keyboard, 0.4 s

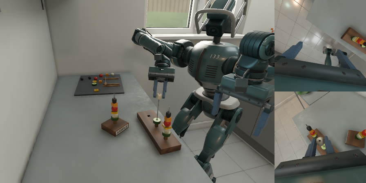R 101 321 660, -12 70 -70, -98 1 18, 26. L 285 276 417, 0 100 0, -59 0 80, 110. Base. Camera 508, 1 42 91, 100 -3 0

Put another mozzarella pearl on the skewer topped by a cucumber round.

R> f72 x2
